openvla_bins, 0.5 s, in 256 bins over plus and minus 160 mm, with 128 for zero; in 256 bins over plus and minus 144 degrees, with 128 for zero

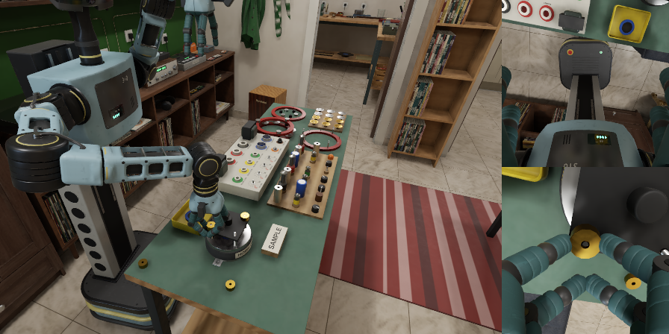R -113 167 781, -2 83 56, 99 10 -11, 17, tips 18 -17 131, 19 17 131, -19 6 127, -19 -6 127. L -134 -337 800, -3 83 56, -19 55 -82, 112, tips 19 66 131, 19 -66 131, -19 -66 131, -19 66 131. Base. Camera 680, 3 -83 -56

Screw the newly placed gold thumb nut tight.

118 121 138 126 173 158 6 128 124 129 128 134 131 128 133 130 128 123 131 128 128 128 128 128 128 255 128 128 128 128 128 128 128 128 128 128 128 128 128 128 128
